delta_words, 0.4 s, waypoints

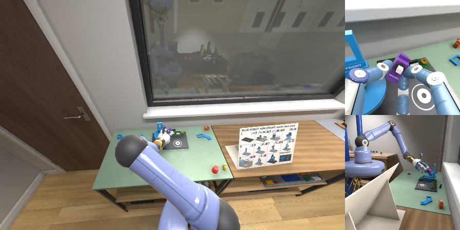R -24 693 575, 33 42 85, 79 37 -49, 13, tips 0 -25 150, 7 6 146, -7 6 146. Base. Camera 1623, 0 66 75, 100 0 0

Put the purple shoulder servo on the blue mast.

R left 42 up 9 near 15 tipaway 14 ccw 25 tipright 19 close 13t500512496i494494496m506493496 B500500500
